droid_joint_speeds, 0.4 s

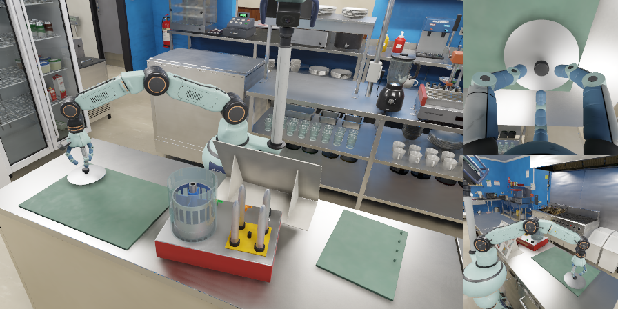R joints 48 56 52 4 69 68, 448 -500 89, 0 0 -100, -45 -89 0, 48, tips 0 -32 147, 27 16 147, -27 16 146. Torso joints 318. Base. Camera 1297 565 852, -79 -34 -50, -41 91 3

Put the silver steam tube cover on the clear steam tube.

[0.00, 0.00, 0.01, 0.00, -0.02, 0.00, 0.66, 0.000, 0.000, 0.000, 0.000, 0.000, 0.000, 0.000, 0.000, 0.000, 0.000, 0.000, 0.000, 0.000]
